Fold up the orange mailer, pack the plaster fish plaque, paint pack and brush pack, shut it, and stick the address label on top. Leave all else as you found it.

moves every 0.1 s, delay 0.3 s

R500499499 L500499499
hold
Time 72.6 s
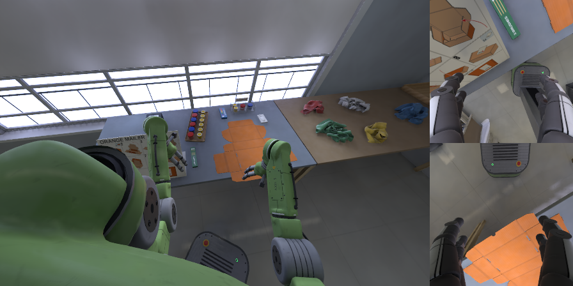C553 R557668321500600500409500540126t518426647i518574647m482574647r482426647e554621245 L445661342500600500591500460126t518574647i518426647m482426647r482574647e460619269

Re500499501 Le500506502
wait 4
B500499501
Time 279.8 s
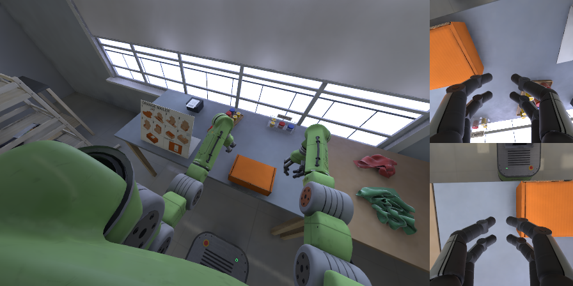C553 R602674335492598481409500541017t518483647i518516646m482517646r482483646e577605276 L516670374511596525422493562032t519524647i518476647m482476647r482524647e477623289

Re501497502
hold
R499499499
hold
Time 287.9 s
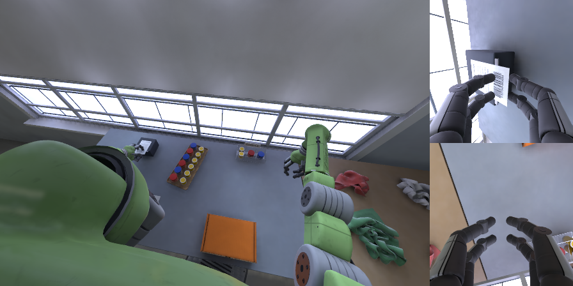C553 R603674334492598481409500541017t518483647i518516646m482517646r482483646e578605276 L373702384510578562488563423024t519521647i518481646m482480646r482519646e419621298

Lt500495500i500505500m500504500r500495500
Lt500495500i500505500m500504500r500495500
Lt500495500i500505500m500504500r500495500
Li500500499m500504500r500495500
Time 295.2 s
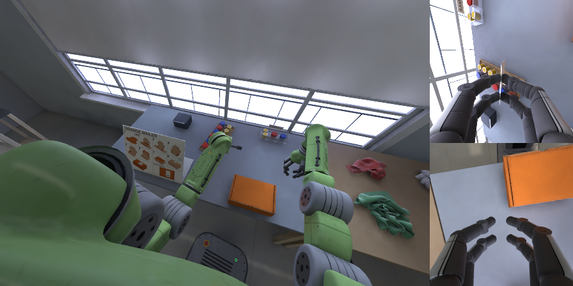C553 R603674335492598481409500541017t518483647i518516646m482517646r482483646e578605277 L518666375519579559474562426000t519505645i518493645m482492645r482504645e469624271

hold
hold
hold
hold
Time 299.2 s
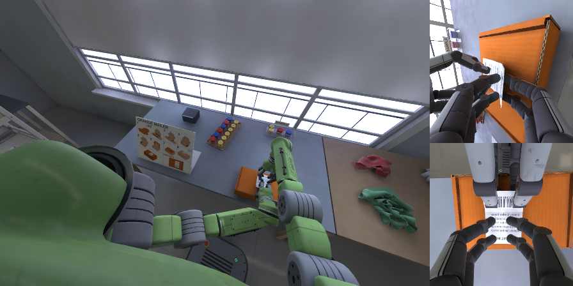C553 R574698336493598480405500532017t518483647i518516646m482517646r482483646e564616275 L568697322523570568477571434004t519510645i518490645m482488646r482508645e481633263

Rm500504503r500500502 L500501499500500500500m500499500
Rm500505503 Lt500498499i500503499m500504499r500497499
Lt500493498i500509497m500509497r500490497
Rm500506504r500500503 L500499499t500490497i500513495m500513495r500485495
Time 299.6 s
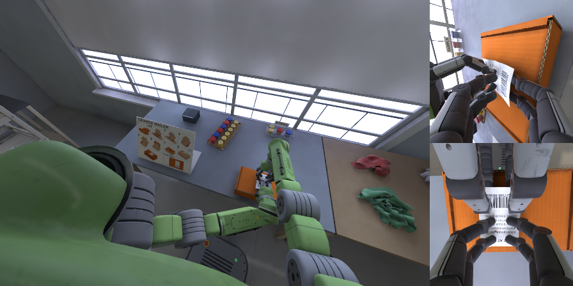C553 R574699338494598482405500532017t518483647i518516646m482514645r482482645e564617277 L569697324523570568477572434019t519519647i518485646m482484646r482519647e482633265

L499498497i500509496m500509496r500490496
Rm500507504r500500503 L498498495t500503502i500491503m500491503r500506502
Rr500500503 L497499493i500487504m500487504r500509502
Ri500501501m500508504 L496499492t500505502i500488504m500489504r500509502
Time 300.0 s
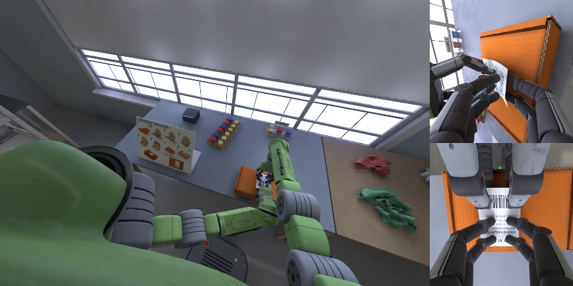C553 R574699338494598482405500532018t518483647i518516646m482515645r482483645e564617277 L569697323523569568478572434005t519513645i518492644m482492644r482511645e482633265

Li500496501m500496501r500508501
R500500501500500500500m500509503 L500500502500500500500
Rr500498503 Li500501500m500501500r500508500
L501499502r500500499
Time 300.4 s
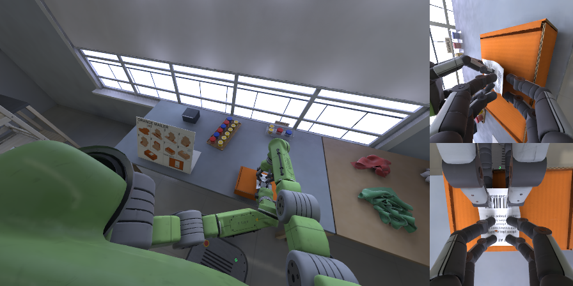C553 R574699338494598482405500532018t518483647i518517647m482515646r482484646e563617277 L568696321524569568477572435017t519516647i518483647m482484646r482513647e480633264

R499502498r500497501 Lr500497499
Ri500500499
Rm500503501r500497500
R499504496r500497500 L498499497
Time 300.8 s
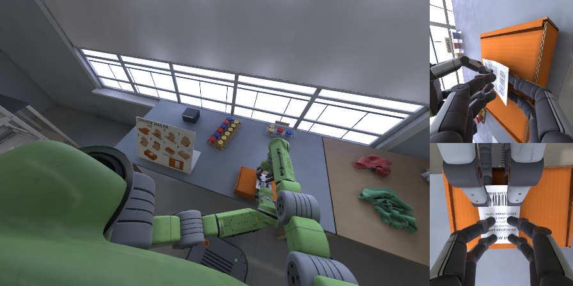C553 R574698338495598483405501533019t518483647i518518647m482520648r482484648e563617275 L568696321524569568477572435018t519517647i518483647m482483647r482520647e480633263

R499508493497500501500m500502501r500497500 L495499490r500499500
R498512491496499502500m500502501r500497500 L493499483500499500500
R498512490m500502501 L493499482
Rm500502501 L494500485
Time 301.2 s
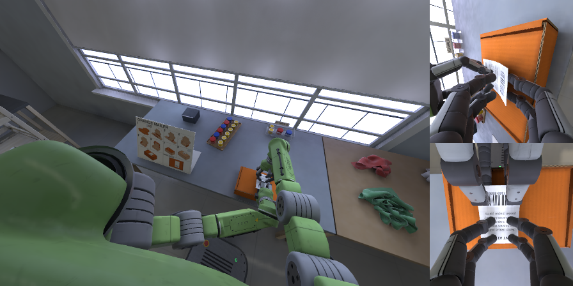C553 R573698338494598483405500533019t518483647i518517646m482520648r482483648e563617275 L568696321524569568477572435018t519517647i518483647m482484647r482517647e480633263

Rm500502501 L495501486
R499509490 L493499486t500499500i500501500r500499500
R498501487m500501502 L482493490499500501500
R496495482499500500500 L470486497498500501500t500503500i500497500m500497500r500503500
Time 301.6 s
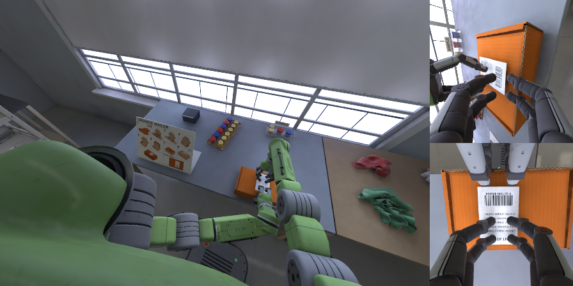C553 R573699338493598482405499532019t518483647i518518646m482519646r482482646e564617276 L566696314523569568478572434018t519517647i518483647m482484647r482517647e477633262

R493494478505500498500r500498501 L462480506496500502500t500509500i500491500m500491500r500509500
R491495476511500496500m500499500r500501500 L460477513494500502500t500514500i500486500m500486500r500514500
R492500476512500495500m500498499 L459474517492499503500t500514500i500485500m500485500r500515500
R494505480511500496500m500498499 L459474519492499503500
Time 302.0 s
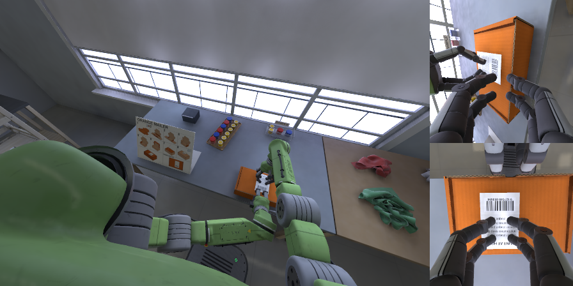C553 R572698334493598481405499532019t518483647i518518646m482520648r482481647e562618271 L558693310523570567477571433017t519517647i518483647m482483647r482517647e468632259

R497511488m500498499r500501499 L460474522492500504500
R499514496502500499500 L464477521492500504500e486492488
R500510500e500503500 L478486513t500501500e494499493
R501504498e500500499 L492495505498499501500
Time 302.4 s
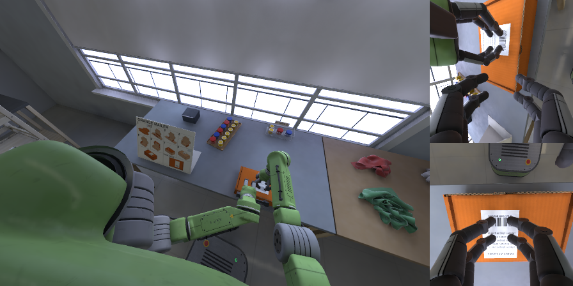C553 R570698326499600497405500532019t518483647i518518646m482518647r482482647e558626252 L542683317521578559475563426049t519533647i518468647m482468647r482532647e456627258

R504492496m500501501r500500501e501497499
R510479494t500496500i500504500m500506501r500496501
R523468492t500491500i500509500m500511500r500490500
R535466487t500486500i500514500m500514500r500486500
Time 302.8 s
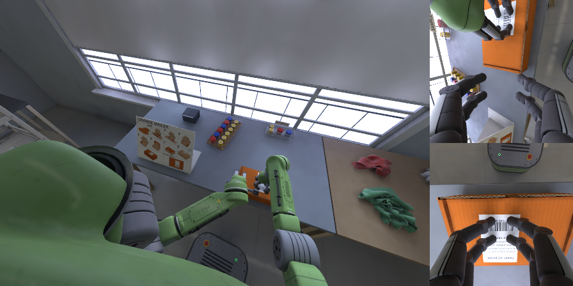C553 R570700326500600500405500532019t518483647i518518646m482516646r482483646e558627250 L532676322518583553473556421053t519534647i518466647m482466647r482534647e452625254

R543466484t500487500i500513500m500513500r500487500
R548467483
R550467483
R546471485r500498500
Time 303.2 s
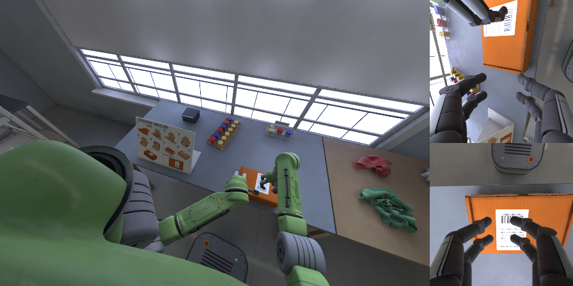C553 R578690322500600500405500532036t518473647i518526646m482526647r482474647e559625247 L531677322518583553474556421053t519534647i518466647m482466647r482534647e451625254

R528482490
L499500499
hold
R498499500
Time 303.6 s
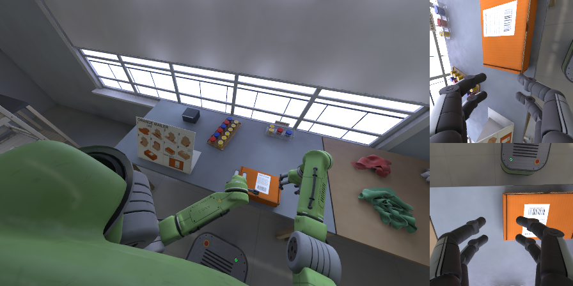C553 R598677316499600500405500532052t518465647i518534646m482534647r482466647e565620247 L531677322518583553474556421053t519534647i518466647m482466647r482534647e452625254

hold
hold
R500500500
hold
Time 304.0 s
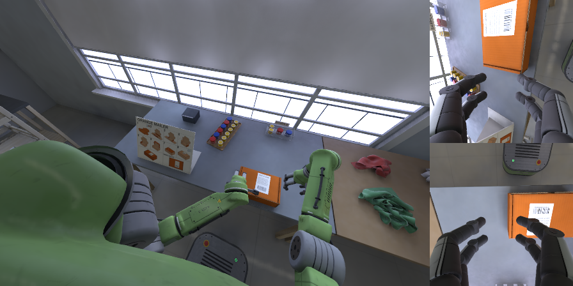C553 R600675315500600499405500532052t518465647i518534646m482534647r482466647e566620247 L531677322518583553474556421053t519534647i518466647m482466647r482534647e451625254

hold
hold
hold
hold
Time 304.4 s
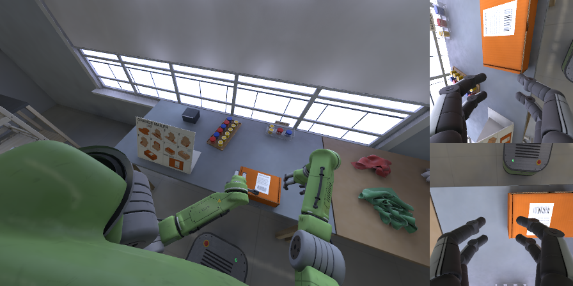C553 R600675315500600499405500532052t518465647i518534646m482534647r482466647e566620247 L531677322518583553474556421053t519534647i518466647m482466647r482534647e451625254

hold
hold
hold
hold
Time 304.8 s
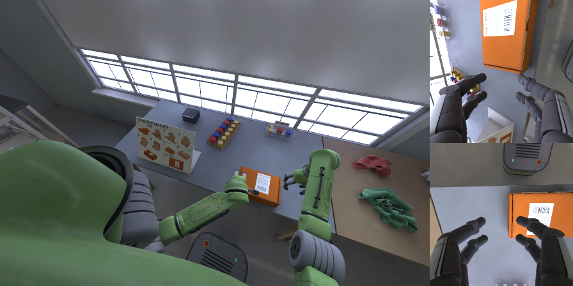C553 R600675315500600499405500532052t518465647i518534646m482534647r482466647e566620247 L531677322518583553474556421053t519534647i518466647m482466647r482534647e451625254

hold
hold
hold
hold
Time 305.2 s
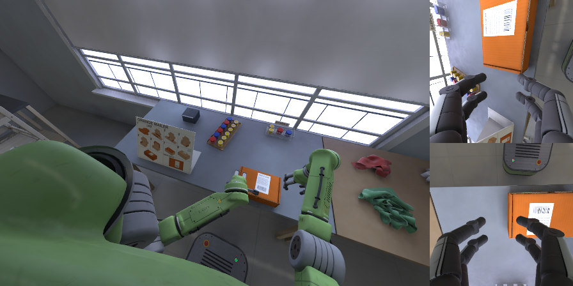C553 R600675315500600499405500532052t518465647i518534646m482534647r482466647e566620247 L531677322518583553474556421053t519534647i518466647m482466647r482534647e451625254

done
